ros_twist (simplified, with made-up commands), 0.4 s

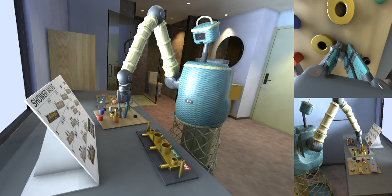R 622 -235 26, 0 0 -100, -77 64 0, 18. Base. Camera 1194 411 364, -75 -61 -25, -65 76 9

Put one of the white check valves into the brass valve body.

twist: {linear: {x: -0.001, y: 0.000, z: 0.000}, angular: {x: -0.01, y: -0.01, z: 0.00}}
gripper: {position: 0.007}
cmd_vel: {linear: {x: 0.000, y: 0.000}, angular: {z: 0.000}}
